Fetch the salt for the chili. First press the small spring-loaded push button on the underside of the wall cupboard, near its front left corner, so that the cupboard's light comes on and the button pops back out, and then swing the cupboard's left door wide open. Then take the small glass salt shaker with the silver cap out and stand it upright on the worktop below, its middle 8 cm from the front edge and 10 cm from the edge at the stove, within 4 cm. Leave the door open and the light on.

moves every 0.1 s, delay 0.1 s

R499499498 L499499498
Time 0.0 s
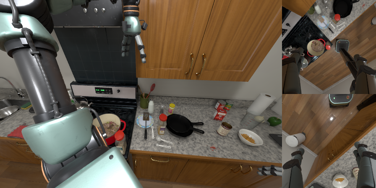C535 R655641280500600500436500577126t500425646i512574647m488574647e596600230 L492529372500600500564500423126t500575645i512426647m488426647e441491314

R499502498 L499501498
R499508499e501507501 L500508498e503508501
R500516499e501515501 L500516498e503517501
R500522499e501520501 L500522498e502522501
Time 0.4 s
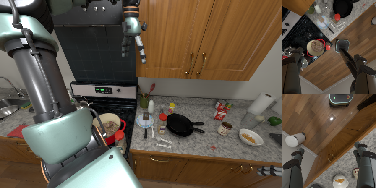C535 R655641280500600500436500577126t500425646i512574647m488574647e596600230 L493530372500600500564500423126t500575645i512426647m488426647e441491314

R500525499e500521500 L500525498e500522502
R499524498e500520500 L499524498e500522502
R499520498e501519500 L499520498e502520501
R499517498e501518501 L499517498e503519500
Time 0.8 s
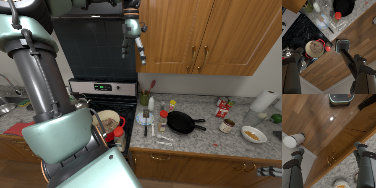C535 R655643280500600500436500577126t500425646i512574647m488574647e595600230 L492531372500600500564500423126t500575645i512426647m488426647e440492314

R499516498e501517501 L499516498e504518500
R499512498e502516501 L500512498e506517499
R500505499
hold
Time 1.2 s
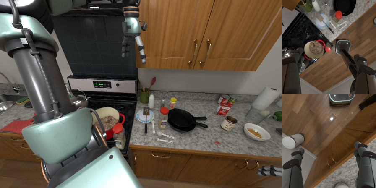C535 R655641280500600500436500577126t500425646i512574647m488574647e596599230 L493529372500600500564500423126t500575645i512426647m488426647e441490314

hold
hold
hold
L503515496497491500500
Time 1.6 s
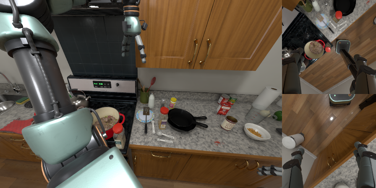C535 R655641280500600500436500577126t500425646i512574647m488574647e596600230 L492529372500600500564500423126t500575645i512426647m488426647e441491314

L507531494493482500500
L508539494490478499500
L507540496488476498500
L505538498488476497500
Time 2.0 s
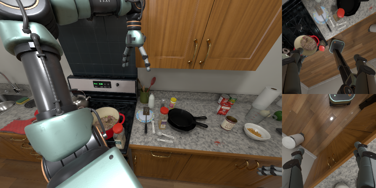C535 R655641280500600500436500577126t500425646i512574647m488574647e595599230 L496545370503599486585490448126t500575645i512426647m488426647e438497321

L503534499488477497500
L502533500487477496500
L501530501486478495500
L502528503486479495500
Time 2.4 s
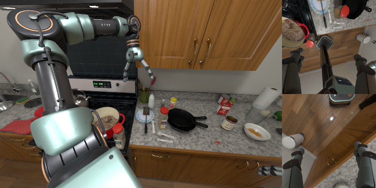C535 R655641280500600500436500577126t500425646i512574647m488574647e596600230 L497558370515595472595479478126t500575645i512426647m488426647e433506328

L502527504486479495500
L502525504486480495500
L501521503487483496500
L501512501493490498500
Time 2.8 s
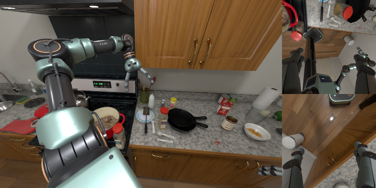C535 R655641280500600500436500577126t500425646i512574647m488574647e596600230 L499571372534584458594470517126t500575645i512426647m488426647e425527338

hold
L500498496500500500500
hold
hold
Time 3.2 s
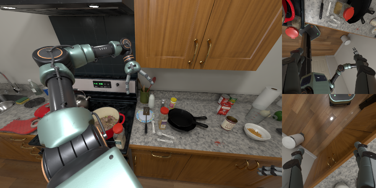C535 R655641280500600500436500577126t500425646i512574647m488574647e596600230 L499572372536583457593470520126t500575645i512426647m488426647e424528339

L499500500500499499500
L500500502499496498500
L501500505496492497500
L503501508494488496500
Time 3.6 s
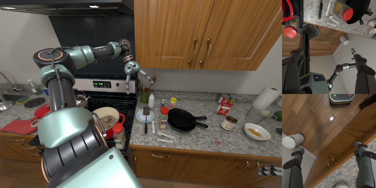C535 R655641280500600500436500577126t500425646i512574647m488574647e596600230 L500572374539581457592469525126t500575645i512426647m488426647e424530339

L504503511491484494500
L505504515488480493500
L505505518486478492500
L506507520482477491500
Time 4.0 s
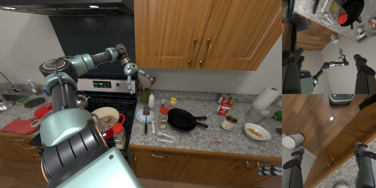C535 R655641280500600500436500577126t500425646i512574647m488574647e596600230 L503574381557570458578467552126t500575645i512426647m488426647e421539341

L507509521479476491500
L508511521476476491500e502541505
L509513521474477491500e504545503
L509515521472479491500
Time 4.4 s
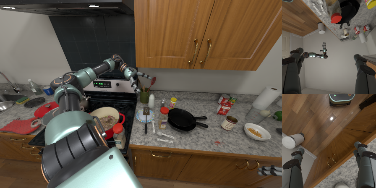C535 R655641280500600500436500577126t500425646i512574647m488574647e596599230 L507578393582544464546486588126t500575645i512426647m488426647e422560343

L510516519470481491500
L511517517471483491500
L512518515472486492500
L512518512473488493500
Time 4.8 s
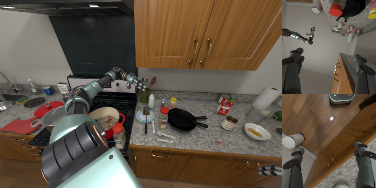C535 R655641280500600500436500577126t500425646i512574647m488574647e596599230 L513586402595518473522524595126t500575645i512426647m488426647e427578343

L512515509476491493500
L510514507479493494500
R499499498 L508511504484495496500
L506507502489497497500
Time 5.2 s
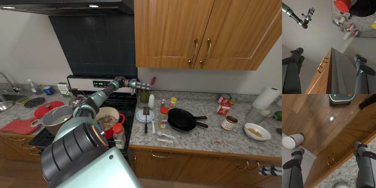C535 R655641280500600500436500577126t500425646i512574647m488574647e596600230 L517592406598502481516551585126t500575645i512426647m488426647e432589342

L503503500494498498500
L501500498
hold
hold
hold
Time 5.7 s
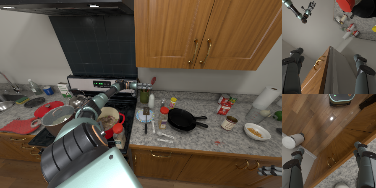C535 R655641280500600500436500577126t500425646i512574647m488574647e596600230 L518593407598499482515555582126t500575645i512426647m488426647e433590342

hold
L499498497
L499497495
hold
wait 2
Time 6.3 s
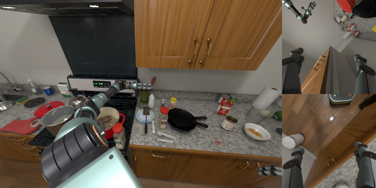C535 R655641280500600500436500577126t500425646i512574647m488574647e596600230 L518593406598499482515555582126t500575645i512426647m488426647e432590342

L499499504491496496500
L498499510483493492500
L497500513479491489500
L498499513479491489500
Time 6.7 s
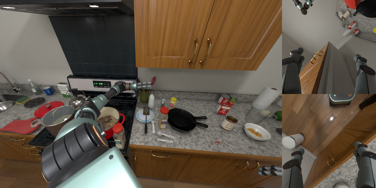C535 R655641280500600500436500577126t500425646i512574647m488574647e596600230 L518593410599489490514567573126t500575645i512426647m488426647e432591341

L498499513480491489500
L497498513480492489500
L497499513479492489500
L497499514479492488500
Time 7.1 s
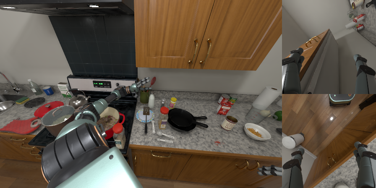C535 R655641280500600500436500577126t500425646i512574647m488574647e596600230 L517592418595471512520586547126t500575645i512426647m488426647e432596338

L497499514480493488500
L497498514479493488500
L497497514479494488500
L497497514479494488500
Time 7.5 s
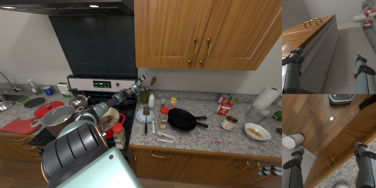C535 R655641280500600500436500577126t500425646i512574647m488574647e596600230 L515592425588462530531592524126t500575645i512426647m488426647e432599336

L497495513480494488500
L497495513479495487500
L498493512480496487500
L499491511481496488500
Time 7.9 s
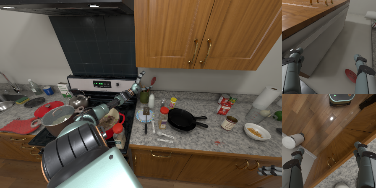C535 R655641280500600500436500577126t500425646i512574647m488574647e596600230 L514590434576459551550586495126t500575645i512426647m488426647e431600335

L500490507485497490500
L500490503489499492500
L499494500494500496500
L499497498
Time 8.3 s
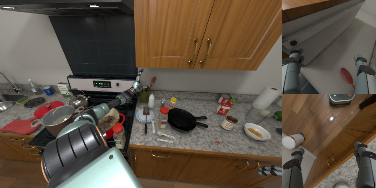C535 R655641280500600500436500577126t500425646i512574647m488574647e596600230 L514588437570460560560578481126t500575645i512426647m488426647e430599335

hold
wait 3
L499497498
hold
hold
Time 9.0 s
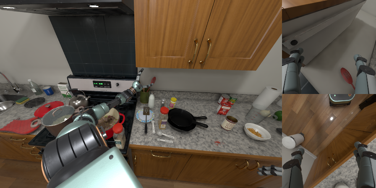C535 R655641280500600500436500577126t500425646i512574647m488574647e596600230 L514587437570460560560578482126t500575645i512426647m488426647e430599335

hold
L502492494499499499500
L504487492497499499500
L503484492497500499500
L501484495
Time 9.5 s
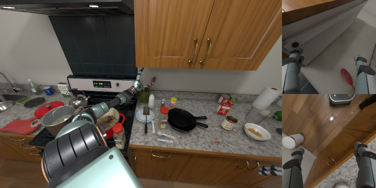C535 R655641280500600500436500577126t500425646i512574647m488574647e596600230 L514585436569461561561577480126t500575645i512426647m488426647e428597335

L500490497
L501493496500500499500i500497499
L503500492495501496500i500494498
L506508487490501493500t500496500i500499498m500504500
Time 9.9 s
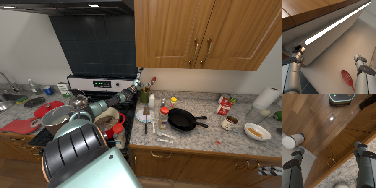C535 R655641280500600500436500577126t500425646i512574647m488574647e596600229 L515582435568461562563575478126t500575645i512431648m488426647e426595335

L508514478488501490500t500488500i500508498m500512500
L510516470489502488500t500488500m500512500
L515508462491503487500t500490500i500511500m500511500
L519496456493503486500t500493500i500512500m500511500
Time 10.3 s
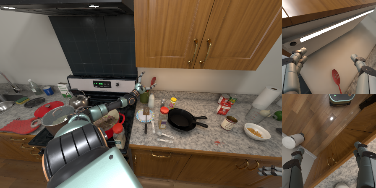C535 R655641280500600500436500577126t500425646i512574647m488574647e596600230 L519589426563461567573559465109t500563646i512438647m488438647e425600331

L520487454494503486500t500494500i500512500m500511500
L520481453495503487500t500495500i500511500m500511500
L519477455496503487500t500494500i500512500m500511500
L519474457497503487500t500493500i500512500m500511500
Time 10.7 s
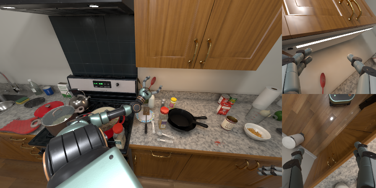C535 R655641280500600500436500577126t500425646i512574647m488574647e596600230 L528583406558455568581539457088t500556646i512451647m488451647e426608325

L520472460498503488500t500492500i500512500m500511500
L522471462498503487500t500491500i500512500m500512500
L525471469499501487500t500491500i500512500m500512500
L530471475500500487500t500491500i500505500m500505500
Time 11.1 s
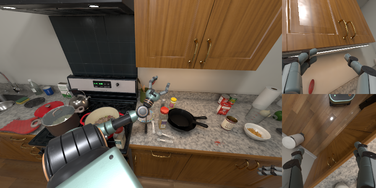C535 R655641280500600500436500577126t500425646i512574647m488574647e596600230 L537571390550447569586521453065t500547646i512466647m488464647e442624315

L536470485501500488500t500491500i500505500m500506500
L540470495501499490500t500489500
L541472504501499492500t500495499i500502499m500502499
L541473509501499494500t500489498i500509498m500510498
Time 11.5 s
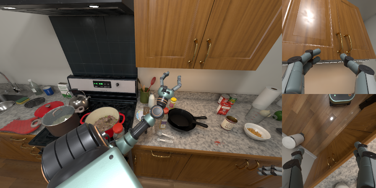C535 R655641280500600500436500577126t500425646i512574647m488574647e595600230 L552558386539439569589506455047t500535646i512472647m488471647e477632305

L540473512500498496500t500495500i500501500m500501500
L538473513500497497500t500490498i500506499m500507499
L536473516500497498500t500500501i500496501m500497501
L533474518500498499500
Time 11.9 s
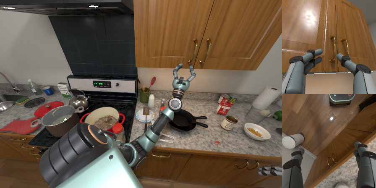C535 R655641280500600500436500577126t500425646i512574647m488574647e595600230 L570547392532436570591501459033t500526645i512476646m488476646e501623308

L523477519500498500500t500503501
L512480519500498500500t500498500i500502500m500503500
L505483517t500494500i500505500m500505500
L503485515m500505500
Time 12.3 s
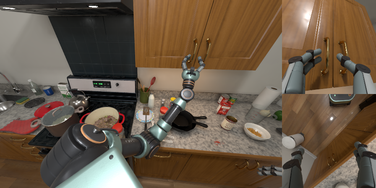C535 R655641280500600500436500577126t500425646i512574647m488574647e595600230 L580537401529435570592500462036t500527646i512474646m488475647e510613315

L502491509t500495500i500505500m500505500
Lt500495500i500505500m500505500
Lt500495500i500505500m500505500
Lt500495500i500505500m500505500
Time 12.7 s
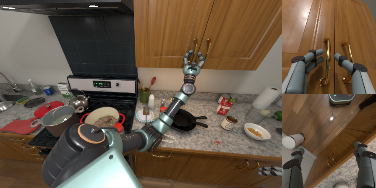C535 R655641280500600500436500577126t500425646i512574647m488574647e595600230 L581534404529436571592500462025t500521646i512479646m488480647e511611318

L498498498500501500500t500495500i500505500m500505500
Lt500495500i500505500m500505500
Lt500495500i500505500m500505500
Lt500495500i500505500m500505500
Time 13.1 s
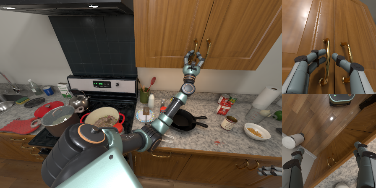C535 R655641280500600500436500577126t500425646i512574647m488574647e595600230 L581534404530436570592500461013t500515646i512485647m488486647e510611318

Lt500495500i500501500m500505500
Lt500499500i500499500m500506500
Lm500506500
Lt500493497i500507498m500504498
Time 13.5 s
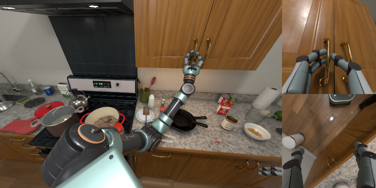C535 R655641280500600500436500577126t500425646i512574647m488574647e595600230 L581534404530436570592500461006t500511646i512486647m488491647e510611318

Lt500481490i500517493m500512493
L498499497t500476487i500520491m500515491
L496499491500501500500
L494499482500502500500t500475486i500521490m500515492
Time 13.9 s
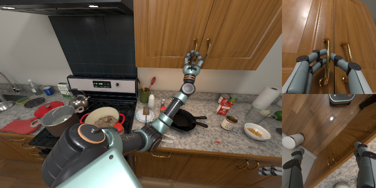C535 R655641280500600500436500577126t500425646i512574647m488574647e595600230 L581534403531436570592500460001t500509645i512488646m488495645e510612317

L491499473500503500500t500473484i500523489m500517491
L488499467500504500500t500471481i500526487m500519489
L486499464500504500500m500518490
L484499463500505500500
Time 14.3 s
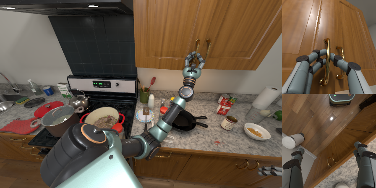C535 R655641280500600500436500577126t500425646i512574647m488574647e595600230 L577534391534436568590500455000t500508644i512487646m488497645e507619309

L482499464500505500500m500516491
L482499467500505501500
L482499469500506501500i500526487m500512493
L481499470500506500500t500487492i500511495m500507496
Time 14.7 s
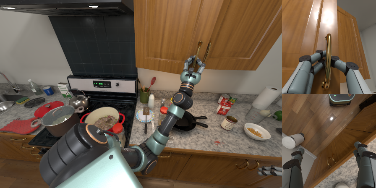C535 R655641280500600500436500577126t500425646i512574647m488574647e595600230 L571534377539436566586500449000t500499640i512497643m488501642e505624301

L483498476500504500500t500501501i500499501m500497501
L487498483500503500500t500513504i500488503m500488503
L493498490t500522504i500480502m500480503
L497499497501501500500t500528504i500475502m500475503
